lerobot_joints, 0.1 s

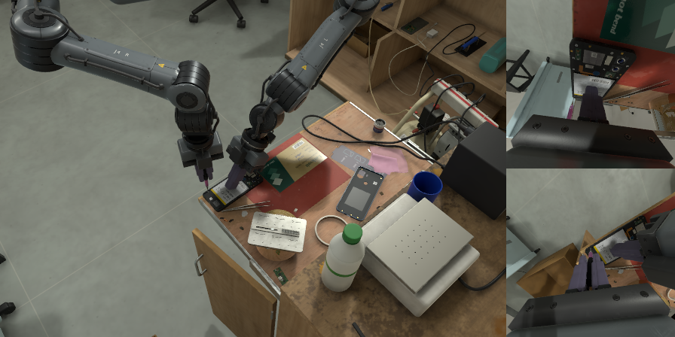R joints 88 4 -106 77 -74 2 161, 497 7 834, 0 0 -100, -3 100 0, 11. L joints 66 41 -95 98 -37 -11 70, 505 71 775, 24 -51 -82, 90 43 0, 0. Torso joints 374. Camera 1137 -33 1696, -58 15 -80, 26 97 -1
{"right_j1.pos": 88.4, "right_j2.pos": 4.4, "right_j3.pos": -106.3, "right_j4.pos": 76.6, "right_j5.pos": -73.5, "right_j6.pos": 2.0, "right_j7.pos": 160.9, "right_grip.pos": 12, "left_j1.pos": 66.4, "left_j2.pos": 41.1, "left_j3.pos": -95.4, "left_j4.pos": 98.0, "left_j5.pos": -36.6, "left_j6.pos": -10.8, "left_j7.pos": 70.0, "left_grip.pos": 0, "t1.pos": 374.0}

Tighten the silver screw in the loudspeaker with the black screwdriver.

{"right_j1.pos": 88.5, "right_j2.pos": 4.4, "right_j3.pos": -106.2, "right_j4.pos": 76.6, "right_j5.pos": -73.7, "right_j6.pos": 2.2, "right_j7.pos": 160.8, "right_grip.pos": 0, "left_j1.pos": 66.3, "left_j2.pos": 41.1, "left_j3.pos": -95.5, "left_j4.pos": 98.0, "left_j5.pos": -36.6, "left_j6.pos": -10.9, "left_j7.pos": 70.0, "left_grip.pos": 0, "t1.pos": 373.5}
